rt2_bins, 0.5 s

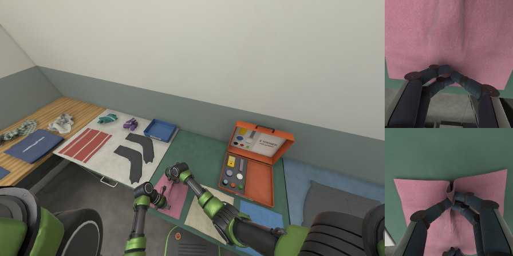R 441 148 17, 0 -1 -100, -30 -95 1, 0, tips 0 0 143, 12 16 144, -12 10 146. L 279 199 15, 0 2 -100, -30 -95 -2, 0, tips 0 12 139, 12 -6 141, -12 6 141. Base. Camera 111 3 950, 67 3 -74, 4 -100 0

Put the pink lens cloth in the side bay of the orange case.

0 128 128 130 128 128 128 255 128 128 128 128 128 128 128 128 128 128 128 128 128 128 128 248 128 138 135 128 123 133 128 117 135 128 128 128
